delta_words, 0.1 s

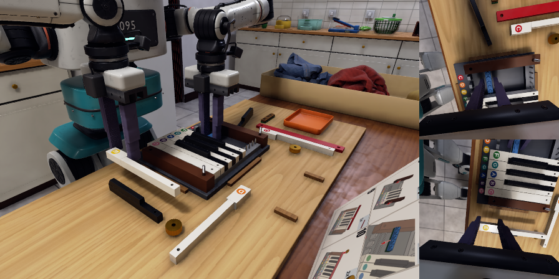R -172 262 457, 0 100 0, 78 1 -63, 49. L 3 300 605, 0 100 0, 78 0 -63, 26. Base. Camera 1145, 0 46 89, 100 0 0

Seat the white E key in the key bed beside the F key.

R right 3 up 4 away 4 close 6 L up 5 tipaway 0
